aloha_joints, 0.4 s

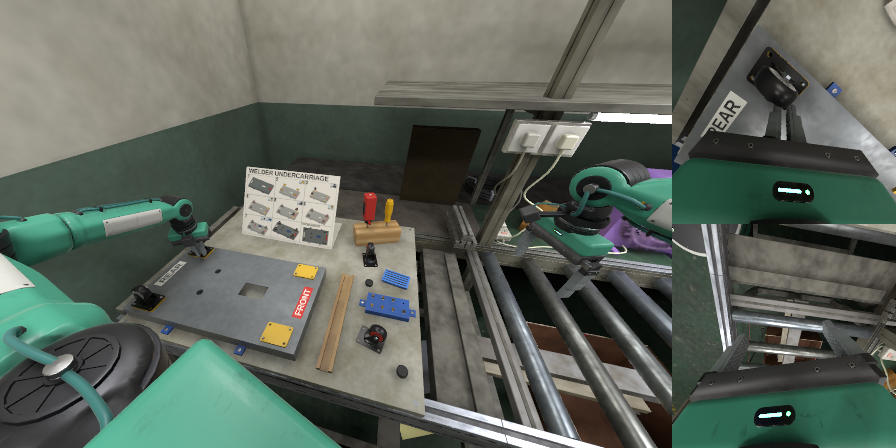R joints 102 33 -96 87 -80 92 -72, 638 -182 264, 0 -1 -100, 82 58 0, 110. L joints 81 97 -101 83 90 -65 33, 378 768 73, 8 8 -99, 73 -68 0, 8. Torso joints 611. Base. Camera 115 33 641, 69 41 -59, 51 -86 0
[1.406, 1.702, -1.761, 1.452, 1.578, -1.132, 0.581, 0.07, 1.776, 0.584, -1.683, 1.517, -1.405, 1.597, -1.260, 1.00, 0.611, 0.000, 0.000, 0.000]

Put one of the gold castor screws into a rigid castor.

[1.392, 1.691, -1.779, 1.443, 1.586, -1.100, 0.580, 0.00, 1.776, 0.583, -1.683, 1.517, -1.405, 1.597, -1.259, 1.00, 0.611, 0.000, 0.000, 0.000]
